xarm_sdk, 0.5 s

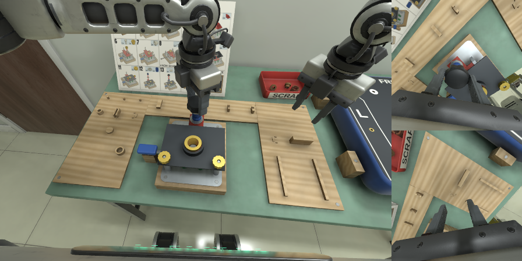R 403 -266 144, 0 0 -100, -79 -61 0, 45. L 423 8 146, 0 0 -100, -86 -50 0, 51. Base. Head 2 55. Camera 112 2 467, 57 2 -82, 3 -100 0
right.set_servo_cartesian([403.2, -266.3, 144.2, -179.9, 0.0, -52.1])
right.set_gripper_position(350)
left.set_servo_cartesian([422.9, 8.1, 146.0, 179.9, -0.1, -59.8])
left.set_gripper_position(391)
base.move(0.0, 0.0, 0.0)
head.move(1.6, 55.0)

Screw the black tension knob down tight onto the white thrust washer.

right.set_servo_cartesian([403.4, -266.4, 143.9, -179.8, 0.0, -52.1])
left.set_servo_cartesian([423.1, 8.3, 144.2, 180.2, 0.1, -31.6])
left.set_gripper_position(506)
head.move(1.7, 54.9)
